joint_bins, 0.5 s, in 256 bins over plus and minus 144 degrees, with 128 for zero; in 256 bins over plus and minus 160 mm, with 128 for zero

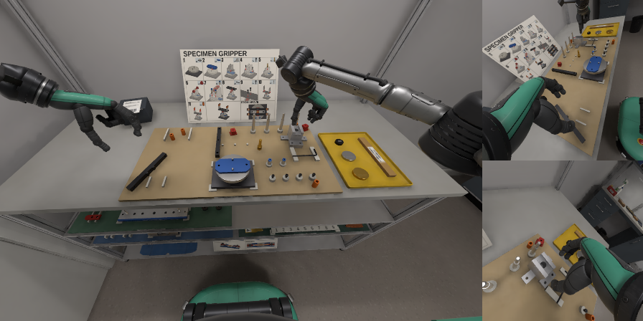R joints 95 34 -86 75 52 -103 111, 629 -255 124, 4 2 -100, 29 -96 -1, 56, tips 15 11 124, 24 82 125, 6 83 125, -10 40 66, -21 39 60. L joints 60 71 -37 97 111 -79 -18, 480 285 185, -23 -24 -94, -70 71 -1, 62, tips 15 -8 125, 24 -85 125, 6 -85 125, -10 -40 66, -21 -39 60. Torso joints 228. Base. Head -3 40. Camera 147 -5 456, 67 -4 -74, -5 -100 1

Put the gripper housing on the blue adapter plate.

126 112 128 99 128 126 131 149 128 128 128 128 128 128 128 128 128 128 128 128 128 128 128 128 128 128 128 128 128 128 165 128 128 128 128 128 128 128 128 128 128 128 128 128 128 128 128 128 128 128 128 128
